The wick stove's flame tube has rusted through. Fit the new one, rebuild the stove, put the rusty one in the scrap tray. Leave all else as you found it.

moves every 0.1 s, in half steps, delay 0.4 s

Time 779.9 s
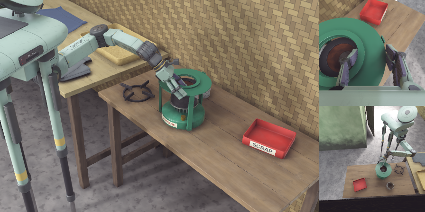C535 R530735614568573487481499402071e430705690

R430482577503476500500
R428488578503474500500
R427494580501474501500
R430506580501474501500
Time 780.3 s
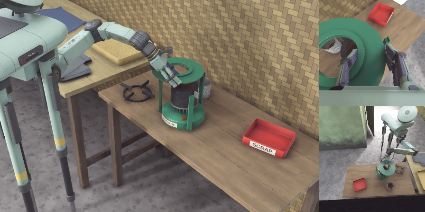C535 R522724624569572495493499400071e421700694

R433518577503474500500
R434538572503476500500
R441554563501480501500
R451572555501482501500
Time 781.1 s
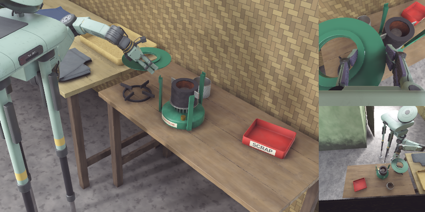C535 R492729657567572520529499404071e388701707

R487604513
R490600507501498501500
R493592504
R496576501501498501500
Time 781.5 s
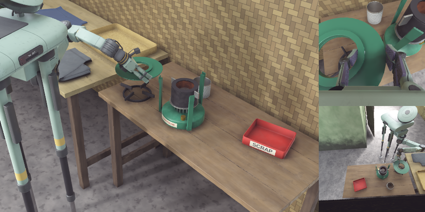C535 R485749665564572526538499408071e379712710

R499554501
R500532500
R499514499
hold
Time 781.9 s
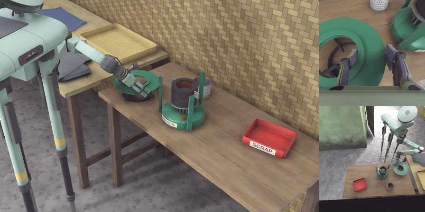C535 R483771667564572527540499408071e376725710

hold
R500502500500500500512
hold
R500500500
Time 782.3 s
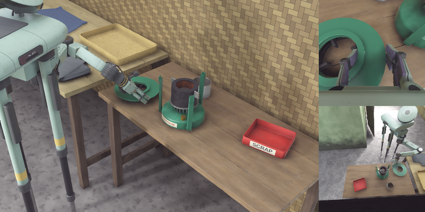C535 R483780667563572528541500409071e377730710

hold
hold
hold
R500486500500500500505
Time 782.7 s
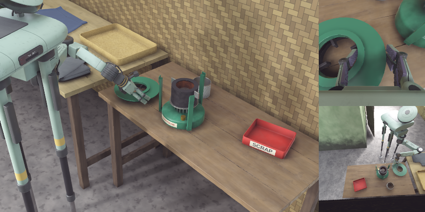C535 R483780667563572528540500409078e377730710

R500466500e500472503
R500436500
R503410497
R507394496500502500500
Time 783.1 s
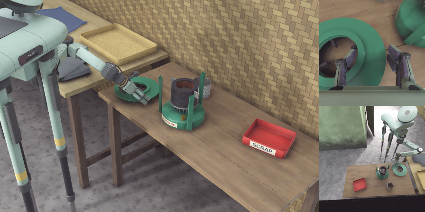C535 R483779667563572528541500409083e377730710

R511390491
R518392484500504500500
R527398479500506500460e531440491
R537402472499510499460e538444487
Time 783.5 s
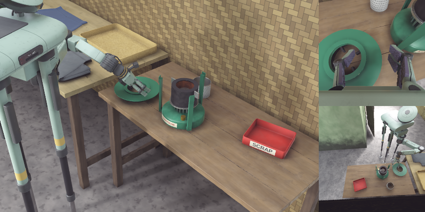C535 R483764666563572528540500408088e377722710

R546406462500512497460
R556422452500514497460
R568434443500518497463
R573452437500520497500
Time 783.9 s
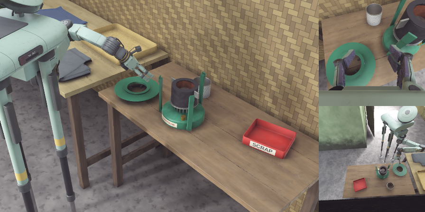C535 R488740663564572525537500407088e382709709

R579466432499520496500
R584480429499522496500
R584490429499522496500
R584498426499524496500
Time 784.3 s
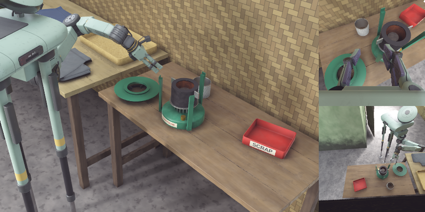C535 R501724651568572517525499403057e395699705

R582506429499522496500
R573524437499520496500
R561540450499516496500
R537548472500510497500
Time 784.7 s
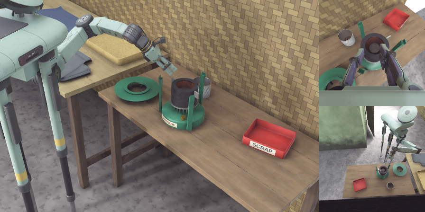C535 R519720636571570505509497400041e413697698

R511548491
R500532500
R499516501
hold
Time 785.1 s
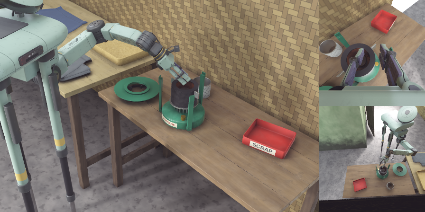C535 R534726623572569495496497400042e427701691

hold
hold
R500516500
R500534500
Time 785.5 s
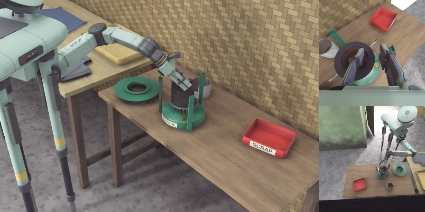C535 R534731622572569494495497400042e428704691

R500548503
R500552503500500500470
R500542500
R501522499
R500508500
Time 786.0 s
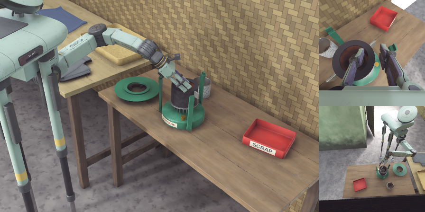C535 R534735622572569494495497400041e428706691

hold
hold
hold
hold
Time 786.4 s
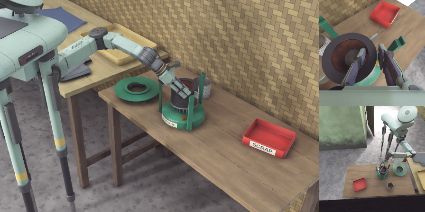C535 R534743623572569494495497400030e428711692

hold
R500486500
R500468500500500500500
R500438500
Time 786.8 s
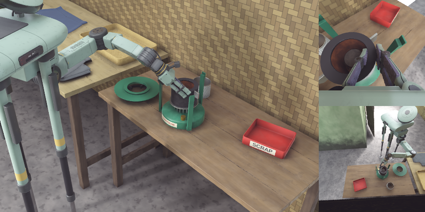C535 R534743623572569494495497400021e428711692

R500414500
R499400501
R499402507500498500500
R500418534501492499500
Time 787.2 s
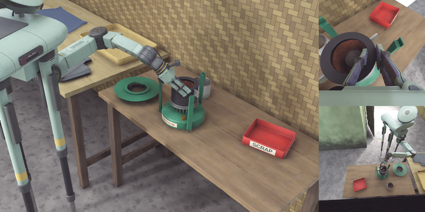C535 R534740623572569494495496400021e428709692

R500442562501488499500
R500474588500482500500
R501496602500478500500
R501514607501478499500
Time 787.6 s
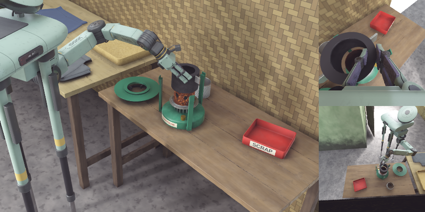C535 R534720623572569494495496400021e428699690

R498522605503478500500
R498528605501478501500
R498532605500478500500
R499536603500478500500
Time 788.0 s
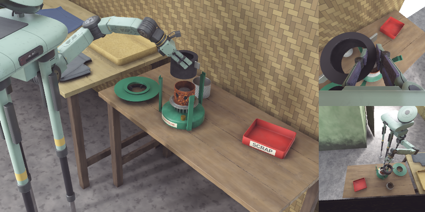C535 R534713641572569503508496400021e422696693

R498538602501478499500
R499540598503480500500
R499544598501480501500
R498550596500480500500
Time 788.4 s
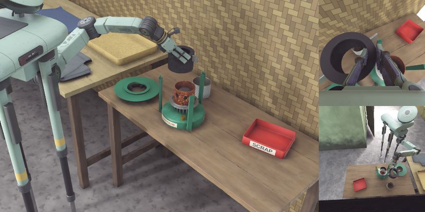C535 R534719664571569515524496403021e414700698

R498552591501480499500
R498558588500482500500
R499566581501482501500
R499576572503484500500
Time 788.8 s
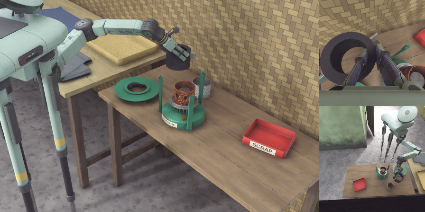C535 R534728686567569526539497408021e410704701

R499582561501488499500
R496590547500490500500
R497592528500492500500
R500576514
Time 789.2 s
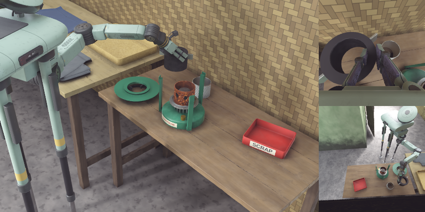C535 R533742705563569535552497414021e407711704

R500556503
R499532499
R499514499
hold
